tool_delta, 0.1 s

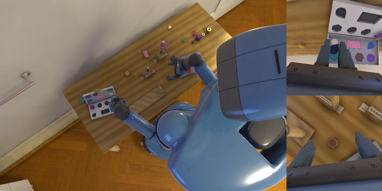R 181 1215 513, -50 87 6, 12 0 99, 94. L -163 1220 322, -26 83 49, -94 -10 -34, 22. Base. Camera 2089, 1 96 28, 100 -1 0

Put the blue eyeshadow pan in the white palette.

R500500500 L508520496503500451490 B500500500
